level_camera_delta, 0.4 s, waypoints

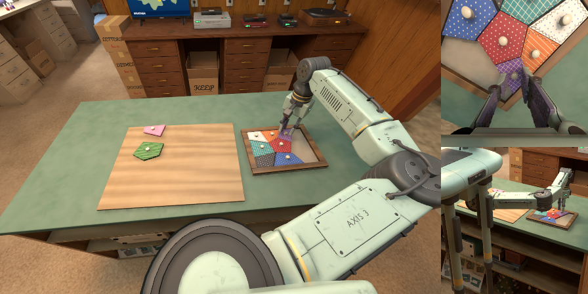R 275 491 495, 0 100 0, -71 0 71, 26. Base. Head -5 51. Camera 542, 0 78 63, 100 0 0

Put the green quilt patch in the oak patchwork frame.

R443464491500484500504 E500500
